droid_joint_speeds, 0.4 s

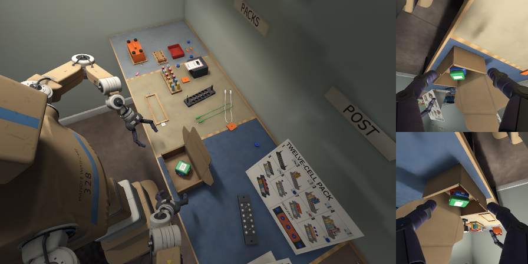R joints 70 57 -88 134 -47 -27 4, 338 -156 991, 34 50 -80, -83 56 0, 83, tips 0 -50 146, 0 49 147. L joints 56 54 -69 134 -58 -28 4, 337 155 991, 33 -50 -80, 83 56 0, 83, tips 0 50 146, 0 -50 147. Torso joints 602. Base. Camera 322 -367 1869, 25 44 -86, 90 -44 3

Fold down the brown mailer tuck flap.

[0.02, -0.06, -0.01, 0.02, -0.05, -0.05, 0.07, 0.34, 0.000, 0.000, 0.000, 0.000, 0.000, 0.000, -0.03, 0.07, 0.02, 0.01, 0.05, 0.03, -0.06, 0.34, 0.000, 0.000, 0.000, 0.000, 0.000, 0.000, 0.000, 0.011, -0.078, -0.011]
